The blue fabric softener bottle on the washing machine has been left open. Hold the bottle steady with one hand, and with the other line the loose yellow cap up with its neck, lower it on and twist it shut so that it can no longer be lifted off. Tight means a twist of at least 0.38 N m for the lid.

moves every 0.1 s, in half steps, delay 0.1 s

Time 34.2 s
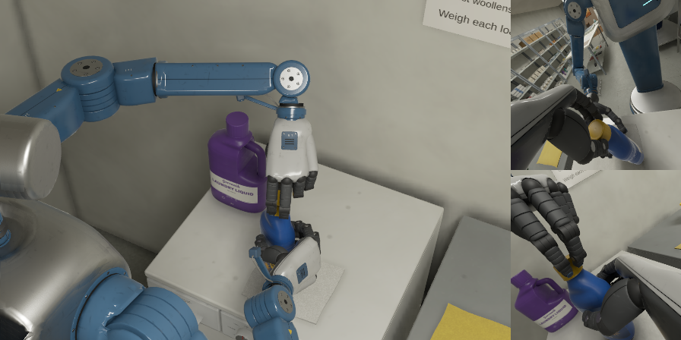C545 R511836530463542583591500541059t523530676i530610678m506610678r483606673l461607655e521832359 L511807533497600498521503598039t522467677i534407679m509405678r486439579l469441572e417747557

L495498497502578504500t500470491i497519494m500512495
L496498500502562504500
L496498500502550504500t495469491e552486449
Rt498529493m500492498 L496498500502542504500e542466455
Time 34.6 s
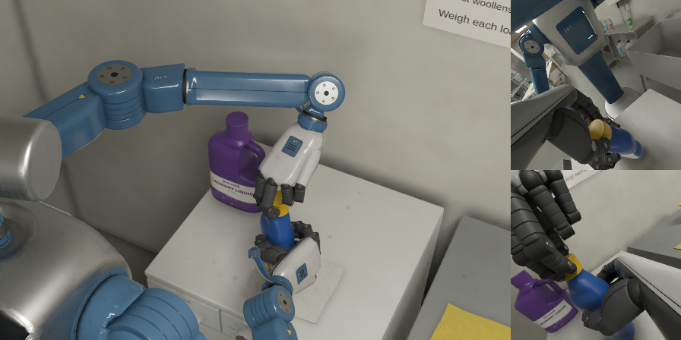C545 R511836530464542583592500540059t523529677i530610678m506609678r483605672l461607655e520833359 L511807532496600499566503575039t528467677i533406679m508406677r486439579l469441572e429743547

L497498498503534502500t491470492m501510497
L497498498503524502500e524476470
L497498498502518501500
R497498501500500500500 L496498500500500500500t489469491
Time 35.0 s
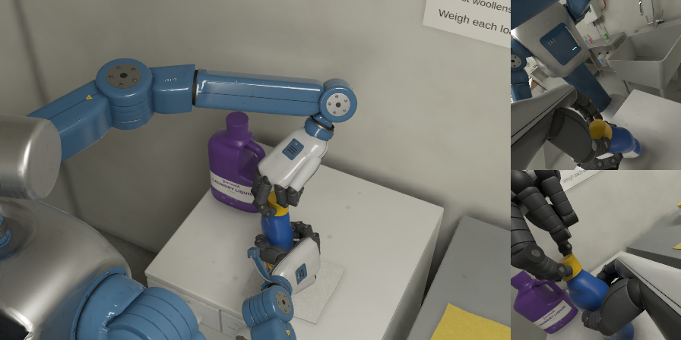C545 R511836530464542584592500539059t523529677i530610678m506609677r483604672l461607655e519833359 L511807532495600502579503562039t528467677i533406679m509406677r486439579l469441572e433737543

L496500500498494499500
hold
Rt497530493m500494499 L495498497t490469491m500510496
hold
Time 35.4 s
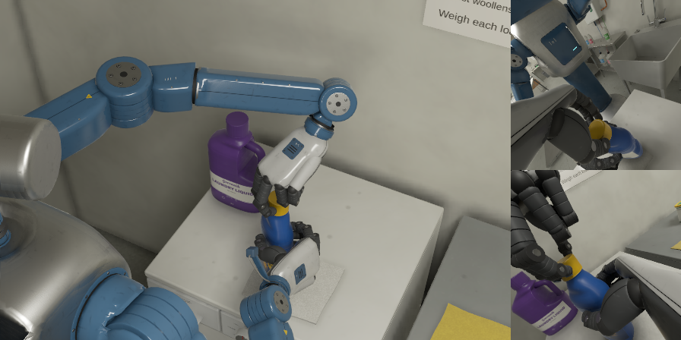C545 R511836530466542584593500538059t523529677i530610677m506608677r483604672l461607655e518834359 L511807533495600501577504564040t526467677i534406679m509406678r486439579l469441572e432738544

R498498499
L497496498500496500500t489469491
L496492500500486500500
L496492500500484500500
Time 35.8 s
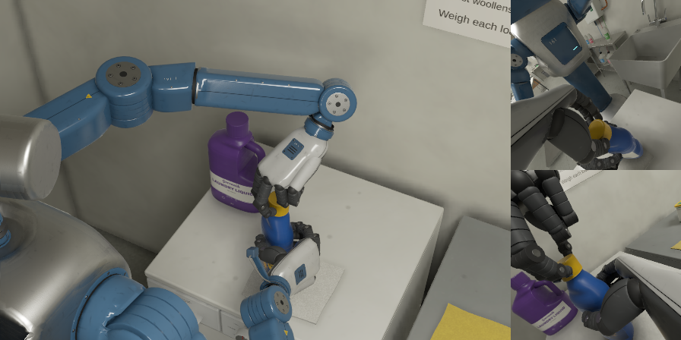C545 R511836530466542584593500538059t523529677i529609677m505608677r483604672l461607655e518834359 L511807532495600501576503565040t525467677i534406679m509406678r486439579l469441572e432738544

L497490498500488500500
L497490498500494500500
Rt496530492i500485498
hold
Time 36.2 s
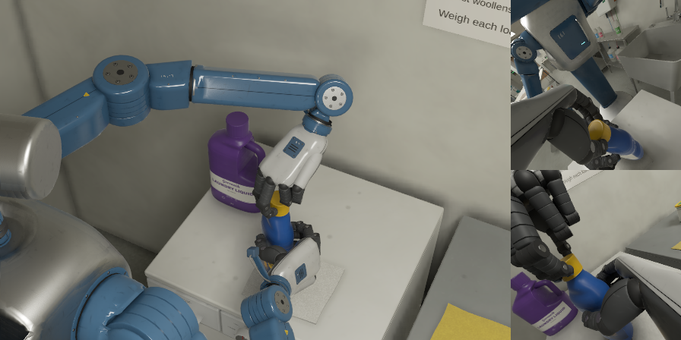C545 R511836530465542584592500538059t523529677i530610677m506608677r483604672l461607655e518834359 L511807533494600501568503574040t520467677i534406678m509404678r486439579l469441572e430739546

Lt495471491m500513495
Rt496526494i500487499
Rt498511499i500494500m500498500r500499500 L495492497498502499500
Rt500499500i500500499m500501500r500501500 L495490497498500499500
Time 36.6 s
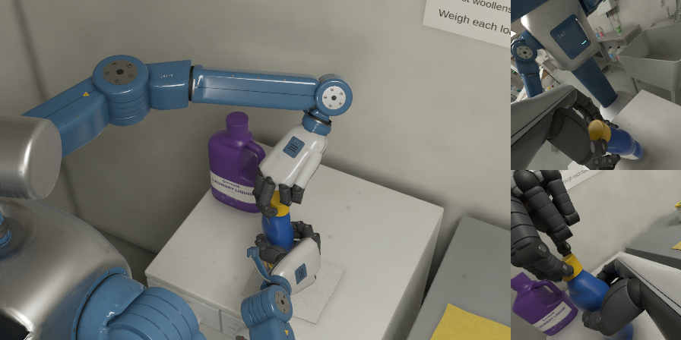C545 R511836530465541584592500538059t523529677i530610678m505609677r483604672l461607655e518834359 L511807533494600501567503574040t520467676i534407678m509404678r486439579l469441572e430739546

R497500498i500501500l500501500 L497490498501498498500t496470492
Rm500501500l500502500 L497490498501498498500t500470492i497517495
R498498496t499500500i500499500m500501500r500502500 L497488498500496500500t505470493
R498494492t500498500i500500499m500502500r500503500l500503500 L497486498500494500500
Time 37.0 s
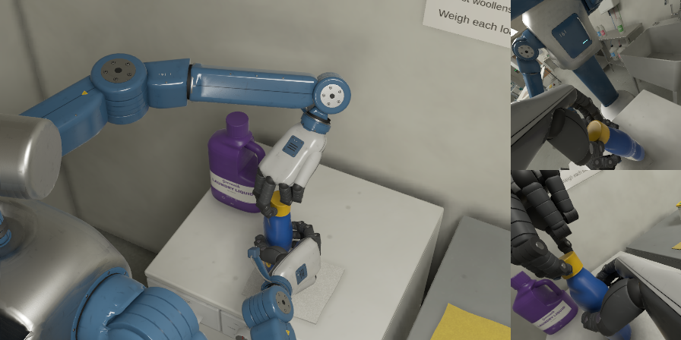C545 R511836530465542584592500539064t523526677i530613678m505610677r483605672l461609655e519833359 L511806532495600500566503575039t512467676i534409678m510403678r486439579l469441572e429738547

R504486477t499493500i500504500m500506500r500508500l500507500 L497482501500490500500t508470493
R512478459t499488499i500509500m500509500r500511500l500511500 L497480501500486500500
R522468437t499488500i500512501m500511501r500513500l500511500 L496478502498478499500t508470492
R530460423t500489500i500511501m500511501r500512500l500510500e533422422 L498478503499472497500
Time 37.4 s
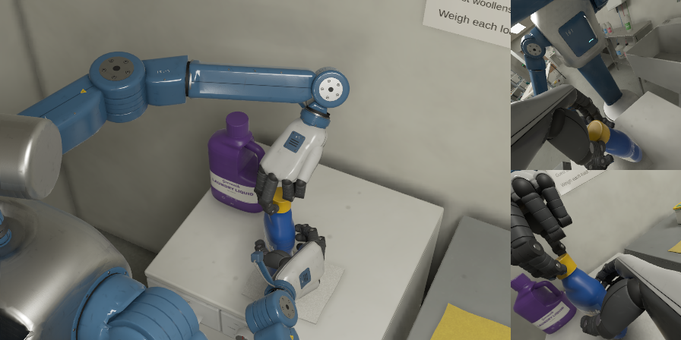C545 R514833522464542584592500539085t522515677i530623678m505620678r483618672l461621655e521826350 L511803533494600500557504582039t515467676i534408678m509404678r486439579l469441572e427738549

R531458421t500490500i500510500m500510500r500511500l501505499e531414421 L500480509501466498500
R526462430t500490500i500509500m500510500r500510500l501505499e522418430 L501484510500462500500t507469492
R518474448i500505500m500506500l500506498e511440449 L500490512498466499500
R509482468i500501500m500502500 L500494512499472497500
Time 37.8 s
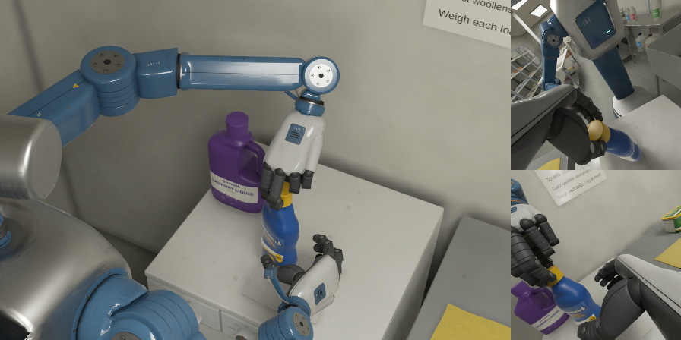C545 R520826508464542583592500540110t522503677i530635678m505633678r483631672l462630654e525810335 L512801535494600499535503594040t517467676i534408678m509404678r486439579l469441572e422737553

R503490486i500498500m500498500l499504499 L499496506499482497500
Ri500497500 Lt507469492
L497494498
hold
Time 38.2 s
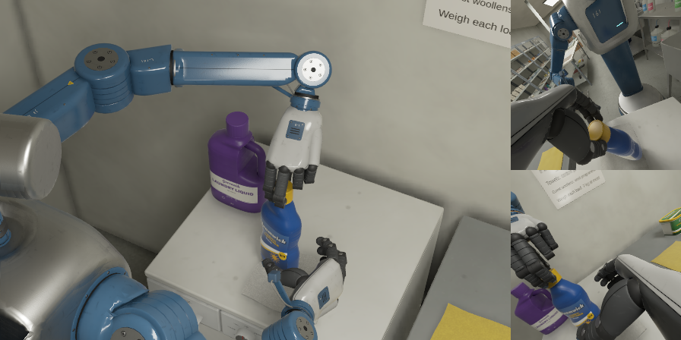C545 R521825506464542583592500540108t521502677i530632678m505631678r483631672l461632653e525808333 L513801536495600498528503596040t519467677i534408678m509405677r486439579l469441572e420738555

Ri500499500
hold
hold
R496498500 L494494499
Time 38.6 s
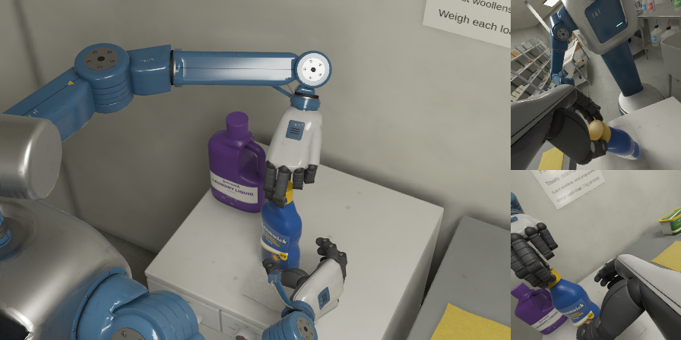C545 R521825506464542583592500540108t521502677i530631678m505631678r483631672l461632653e525808333 L512801536495600498528503596040t520467677i534408678m509405677r486439579l469441572e420738555

hold
Lt506468491i497518494
hold
hold
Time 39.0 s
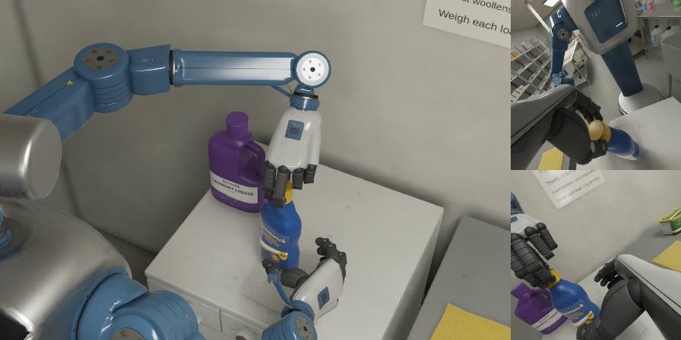C545 R520825506464542583592500540108t521502677i530631678m505631678r483631672l461632653e525808333 L512801536495600498528503596040t521467677i533407678m509405677r486439579l469441572e419738556

L501494510500492500500
L507494525500482500500
L511494541500470500500
L515494550500464500500e500502500
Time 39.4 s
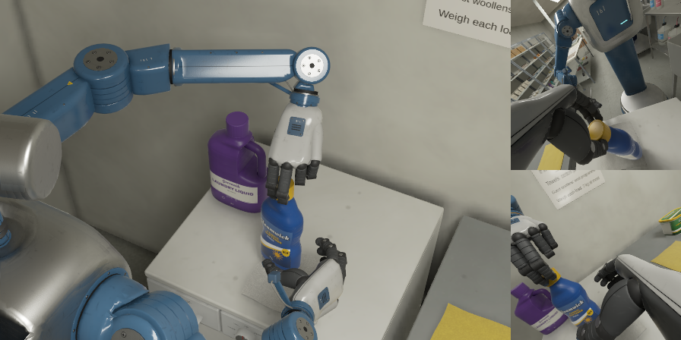C545 R520825506464542583592500539108t521502677i530631678m505631678r483631672l461632653e525808333 L514801540495600498516503599040t521467677i533407678m509405677r486439579l469441572e419738556

L518494554499462497500e496498502
L518494554501460498500
L518494554501460498500
L518494554501460498500
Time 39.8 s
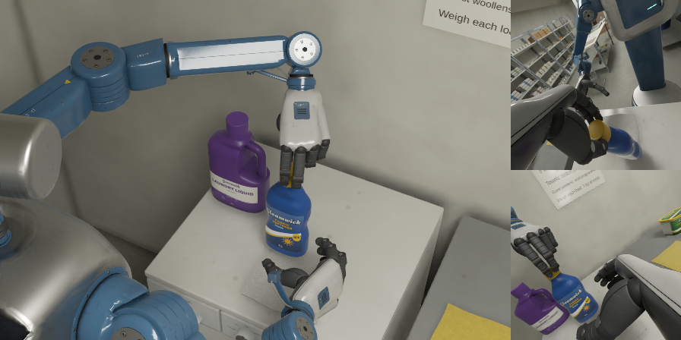C545 R520825506464542583592500540108t521502677i530631678m505631678r483631672l461632653e525808333 L519801552495600496488504599040t521467677i533407678m509405677r486439579l469441572e417738558

L518494554502460497500
L518494554502460497500
L518494554502460497500e498498503
L518494554501460498500e503496499
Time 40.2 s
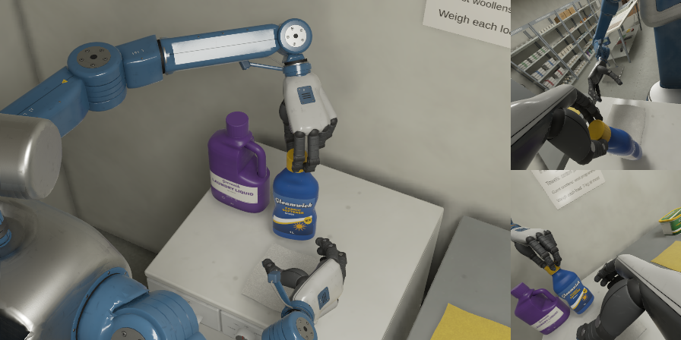C545 R520825506464542583592500540108t521502677i530631678m505631678r483631672l461632653e525808333 L523801562496600495464504593040t521467677i533407678m509405677r486439579l469441572e415739559

L518494554501460498500t506469492e500506500
L518492554502460497500e500516504
L515496555502462497500
L514494556502460497500
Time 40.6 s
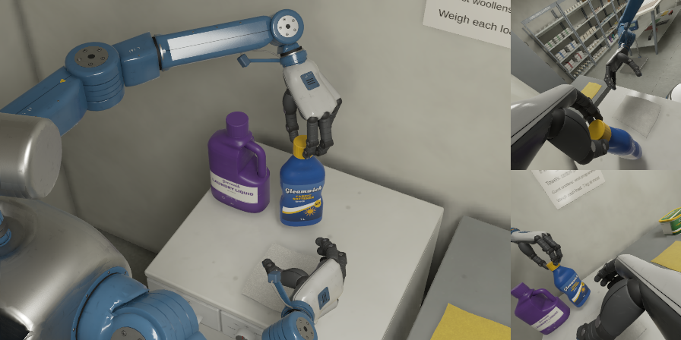C545 R520825506464542583592500540108t521502677i530631678m505631678r483631672l461632653e525808333 L528801575498600494437503577040t523468677i533407678m509405677r486439579l469441572e413741560

L511494557504460498500
L508492555504460498500
L505492556502460497500
L501494558502460497500t503468492
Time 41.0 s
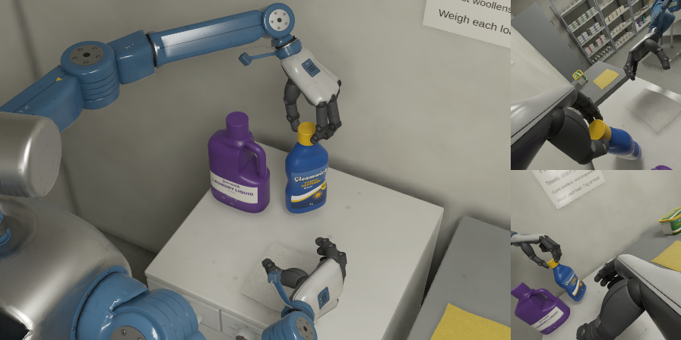C545 R520825506464542583592500540108t521502677i530631678m505631678r483631672l461632653e525808333 L530802587499600494417503556040t523468677i533407678m509405677r486439579l469441572e410740563

L497494558501460498500e484492507
L492492558501462498500e482492508
L485492563504464498500e481490512
R497496498 L473492567504470498500
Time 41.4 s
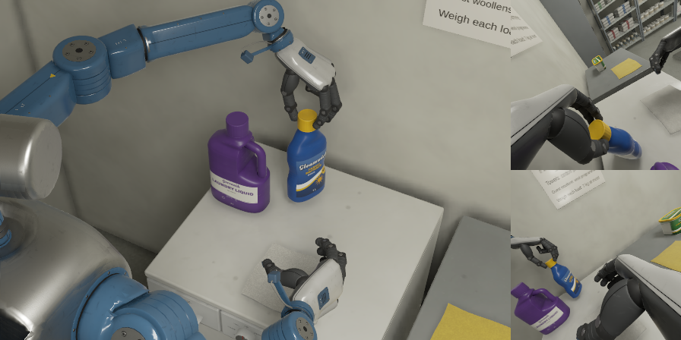C545 R520825506464542583592500540108t521502677i530631678m505631678r483631672l461632653e525808333 L530802599501600494405502532040t523467677i533407678m509405677r486439579l469441572e405739566

L450494575502482497500
L428494578
L409496570e454506524
L400496558e440502528
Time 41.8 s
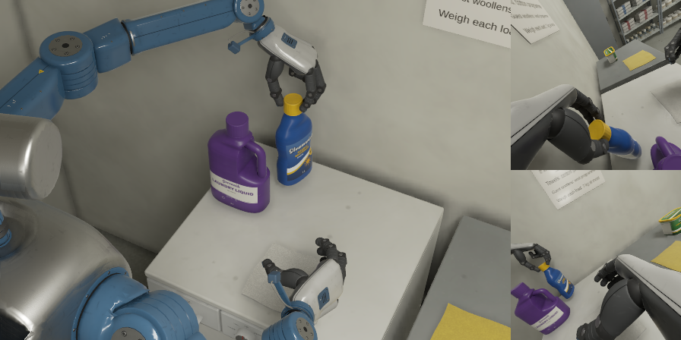C545 R520825506464542583592500540108t521502677i530631678m505631678r483631672l461632653e525808332 L517802615502600495403504524040t522467677i533407678m509405677r486439579l469441572e395739571

L403494548t502468491e438502524
L413498540e452506519
L432506530499500502500
L449516521
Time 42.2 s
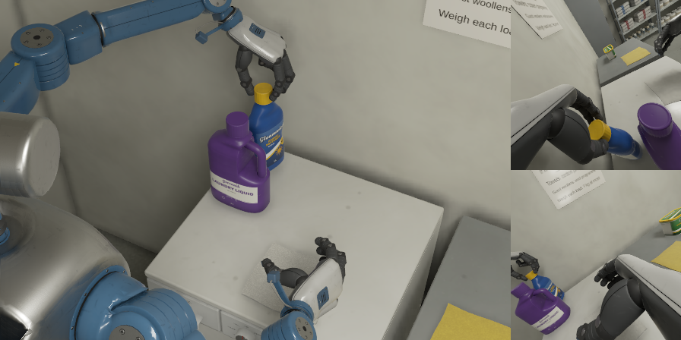C545 R520825506464542583592500540108t521502677i530631678m505631678r483631672l461632653e525808332 L500803624503600496403504524040t521467677i533407678m509405677r486439579l469441572e380739576

L468518512
L481518505
L488514500
L492506498
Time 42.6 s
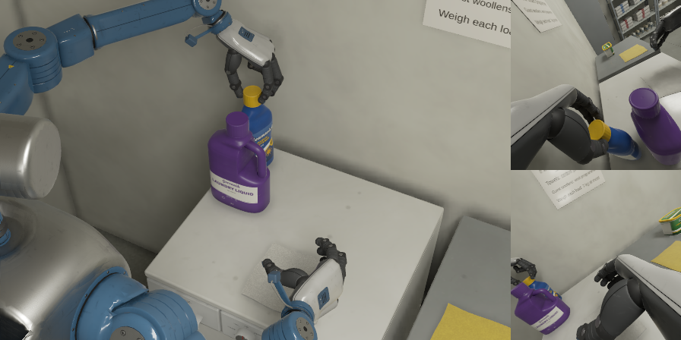C545 R520825506464542583592500540108t521502677i530631678m505631678r483631672l461632653e525808332 L496808626502600495403503524040t521467677i533407678m509405677r486439579l469441572e377742577

L495500497
hold
hold
hold
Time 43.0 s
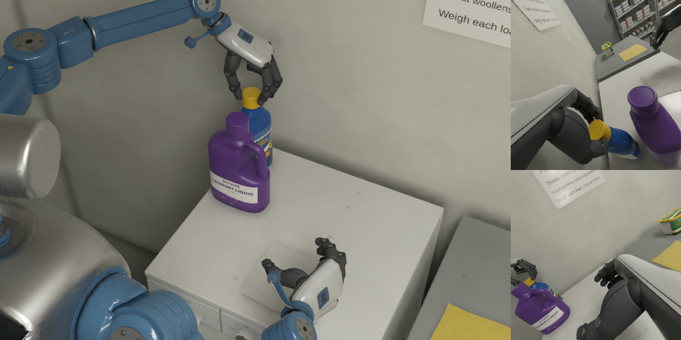C545 R520825506464542583592500540108t521502677i530631678m505631678r483631672l461632653e525808332 L496809626502600495403503524040t521467677i533407678m509405677r486439579l469441572e377743577

L497500498t502484497i499509498m500506498
L497502498t500501500i500501500m500501500
Li500499500m500499500
hold
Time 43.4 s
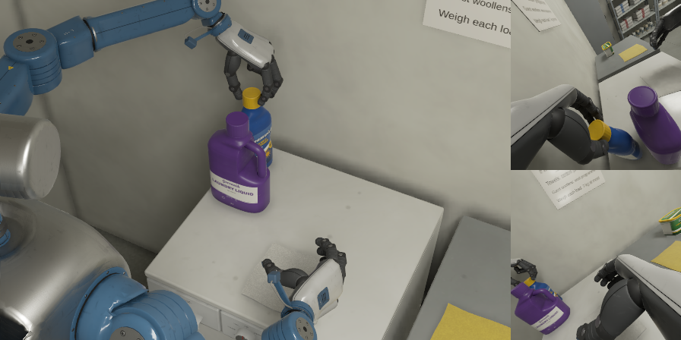C545 R520825506464542583592500540108t521502677i530631678m505631678r483631672l461632653e525808332 L496809626502600495403503524042t521470677i534407679m509404678r486439579l469441572e377743577

Lt500499500i499499500m500499500
L496498500t500501500i499499500m500499500
L495484497t500504500i500495500m500495500r500500501l500500501
L495466497t500507499i500488499m500490500r500501502l500501502
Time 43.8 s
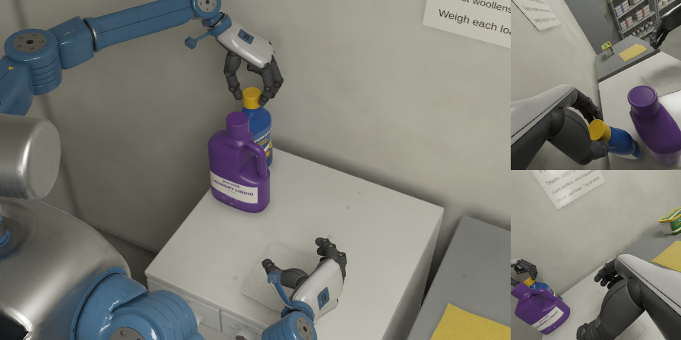C545 R520825506464542583592500540108t521502677i530631678m505631678r483631672l461632653e525808332 L496808626502600495403503524047t521471677i533403679m509401678r486439579l469441573e377742577

L494438499t500508500i500484499m500489500r500503509l501503507e509472496
L491416500t500508500i500483498m500490500r500502506l501502504e512456495
L475402495t500508500i500488499m500491500r500504506l501502507
L457404491t500509500i500493500m500490500r500502505l501501506
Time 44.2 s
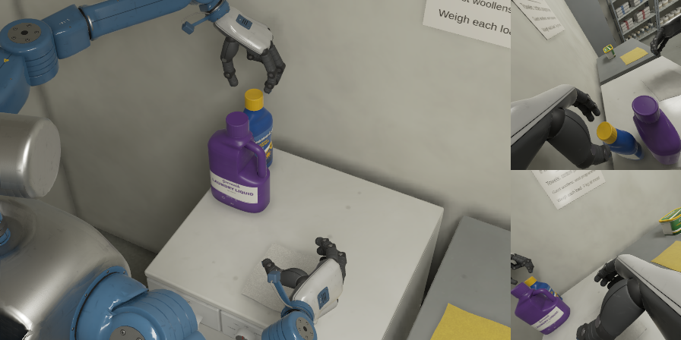C545 R520825506464542583592500540108t521502677i530631678m505631678r483631672l461632653e525808332 L494793626502600495403503524075t521481677i533382677m509387678r486443587l469444579e374734577

L441418494i500498501
L440440496t500503500r500500503
L460468498r500499502l500500501
L483490497r500499502e503492499
